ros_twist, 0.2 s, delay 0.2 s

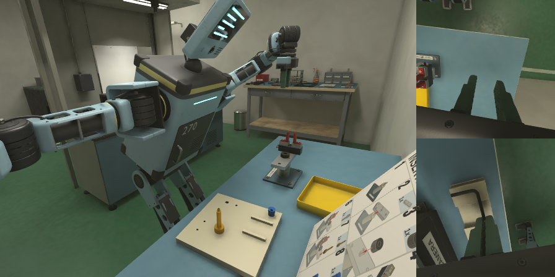R 281 -767 43, 0 2 -100, -100 5 0, 3. L 389 319 315, 0 1 -100, 18 98 1, 28. Base. Camera 625 -714 434, -51 79 -34, 85 53 -4

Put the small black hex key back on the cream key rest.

right_twist: {linear: {x: 0.000, y: 0.000, z: 0.000}, angular: {x: 0.00, y: 0.00, z: 0.00}}
right_gripper: {position: 0.000}
left_twist: {linear: {x: 0.000, y: 0.000, z: 0.000}, angular: {x: 0.00, y: 0.00, z: 0.00}}
left_gripper: {position: 0.028}
cmd_vel: {linear: {x: 0.000, y: 0.000}, angular: {z: 0.00}}
